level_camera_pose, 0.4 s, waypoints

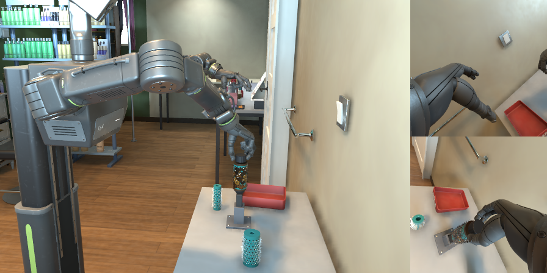R 111 342 1062, -2 100 -1, 90 2 44, 33, tips 14 16 105, 19 62 105, 4 63 105, -8 33 52, -18 33 47. L 119 183 1329, 33 88 -33, -84 43 31, 81, tips 13 11 103, 20 -89 104, 5 -89 105, -8 -34 56, -18 -33 50. Base. Camera 573, 0 25 97, 100 -1 0
R528586515498600499590502544033t500500500i500500500m500500500r500500500l500500500 L530546582533588467416543531081t500500500i500500500m500500500r500500500l500500500 B500500500

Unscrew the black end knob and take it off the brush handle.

R528585516500600500596500472024t498505500i501496500m501495500r499500504l500500503
